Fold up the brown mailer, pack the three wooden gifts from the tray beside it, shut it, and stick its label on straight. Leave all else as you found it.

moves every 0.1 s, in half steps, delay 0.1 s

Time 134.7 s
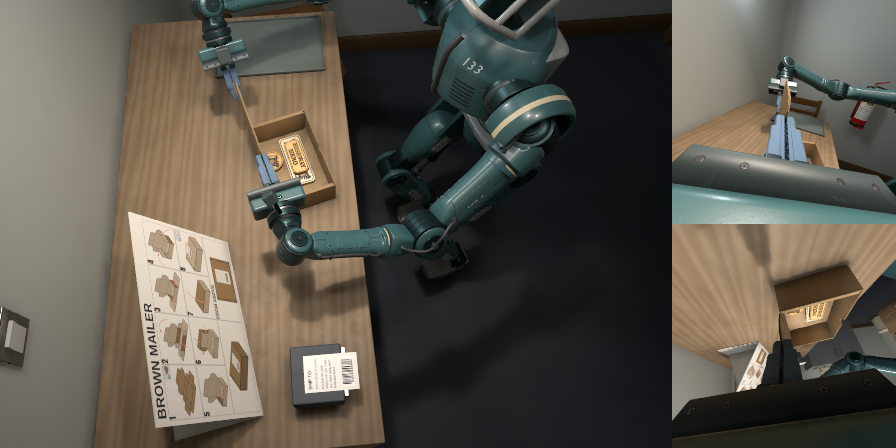C566 R439765461525575438594497535002e489742531 L460741403465500594593507535002e549766369

L511504504478500554500
L511506504480500555500
L511506504480500555500
L509508503479500552500
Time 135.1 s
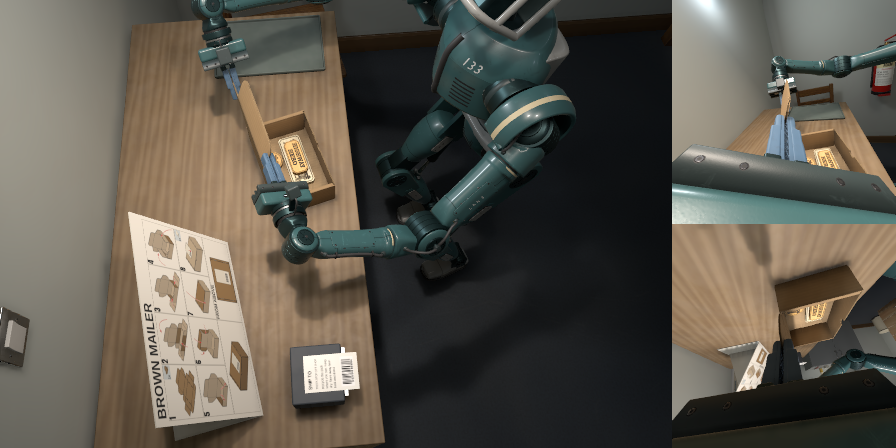C566 R439765461524575438594498534002e489742531 L463742404465500594583547531002e550769370

L509508503479500552500
L508510503478500554500e509512499
Re499492502 L508510503478498554500e509512499
L506510502481498553500e508512503
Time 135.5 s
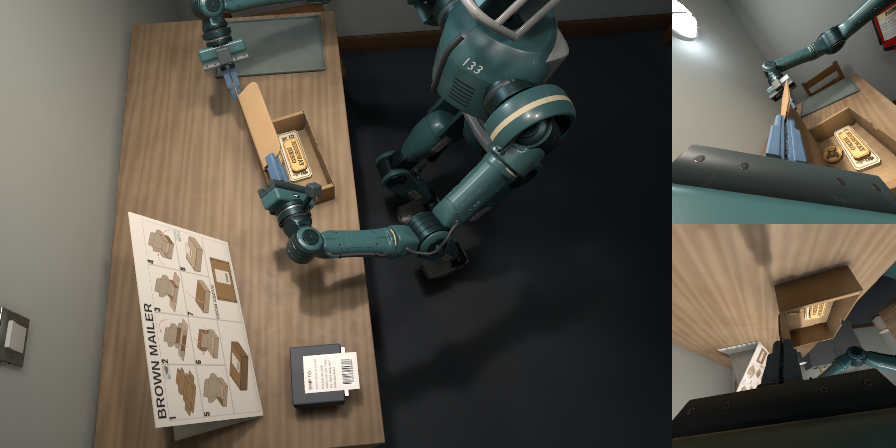C566 R439765461524575438594498534002e489742531 L465744405465500594558579521002e552772371

L504512501478498554500
R502500501 L504512501478498554500
L502512501478498554500
L500512500480500555500
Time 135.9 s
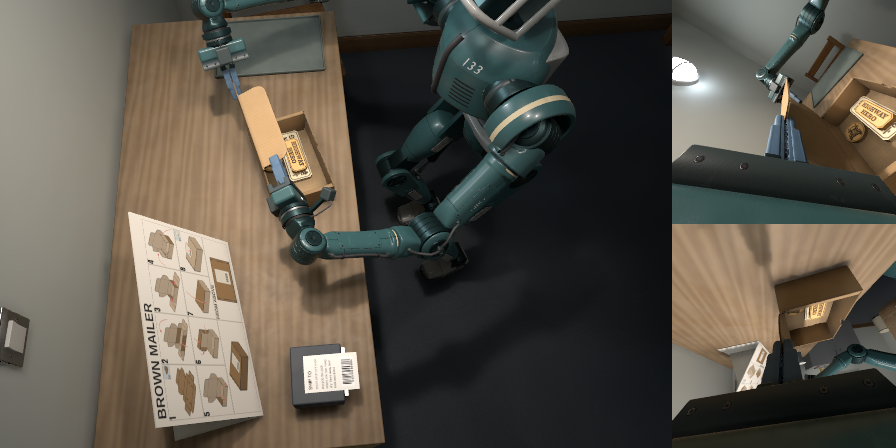C566 R439765461524575438594498534002e489741532 L466747405465500594522597508002e553775372

L498514499480500555500
L498512499480498555500
L496512499478498554500
L494510498478498554500
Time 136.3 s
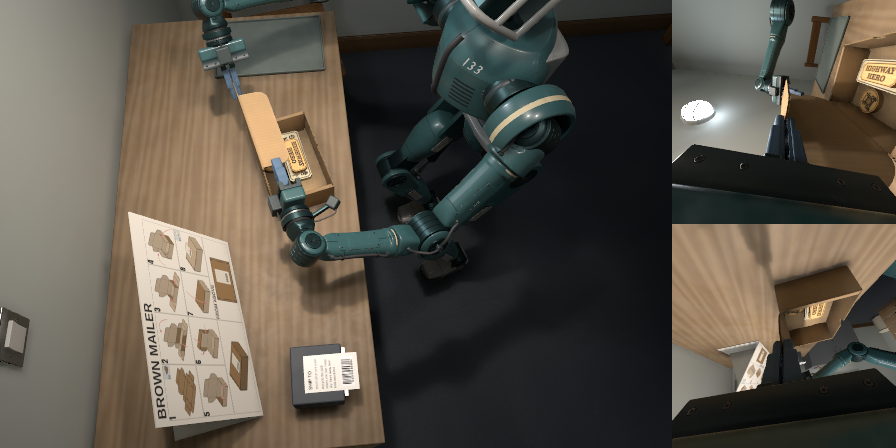C566 R439765461524574438594498534002e489741532 L466750405465500594482598494002e553776374

L494508498482498549511
L496504499491498531500
L498504499496498511500
hold
